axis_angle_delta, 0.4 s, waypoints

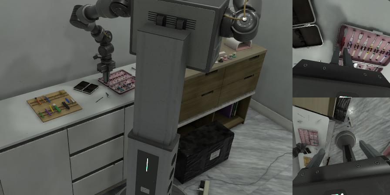R 456 14 1273, 0 0 -100, 0 -100 0, 110. L 359 523 803, 0 0 -100, 93 -37 0, 12. Base. Camera -1187 -377 1828, 78 31 -54, 41 -91 6

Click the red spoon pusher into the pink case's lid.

right position: 0.0 0.0 0.0
left position: 0.4 0.9 0.0; rotation: -0.30 0.88 0.36 0.1
base: 0.0 0.0 0.0
